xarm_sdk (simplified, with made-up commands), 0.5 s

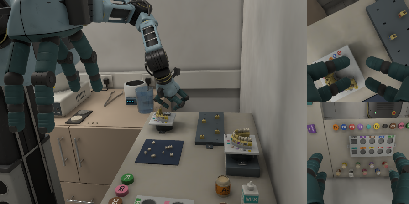R 341 -359 375, 0 0 -100, 0 100 0, 112, tips 19 -66 131, 19 66 131, -19 66 131, -19 -66 131. L 368 306 87, 17 35 -92, 90 -44 -1, 21, tips 19 18 109, 19 -19 109, -19 -19 109, -19 19 109. Base. Camera 541 -655 489, -24 90 -36, 97 23 -8
right.set_servo_cartesian([341.3, -359.1, 374.5, 179.9, -0.1, 179.9])
right.set_gripper_position(850)
right.move_thumb(18.6, -65.9, 131.1)
right.move_index(18.6, 65.7, 131.2)
right.move_middle(-18.6, 65.7, 131.2)
right.move_ring(-18.6, -65.8, 131.2)
left.set_servo_cartesian([367.9, 306.0, 87.1, -179.7, -22.8, 63.5])
left.set_gripper_position(158)
left.move_thumb(18.6, 18.4, 109.4)
left.move_index(18.6, -18.5, 109.3)
left.move_middle(-18.6, -18.6, 109.1)
left.move_ring(-18.6, 18.9, 109.0)
base.move(0.0, 0.0, 0.0)

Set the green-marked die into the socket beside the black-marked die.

right.set_servo_cartesian([341.4, -359.6, 374.6, 179.9, -0.1, 179.9])
right.move_thumb(18.6, -65.8, 131.2)
right.move_ring(-18.6, -65.7, 131.2)
left.set_servo_cartesian([462.6, 235.5, 63.7, -180.1, -22.5, 85.7])
left.set_gripper_position(159)
left.move_thumb(18.6, 18.4, 109.3)
left.move_index(18.6, -18.8, 109.4)
left.move_middle(-18.6, -18.7, 109.0)
left.move_ring(-18.6, 19.0, 108.9)
base.move(-0.1, 0.2, 0.0)
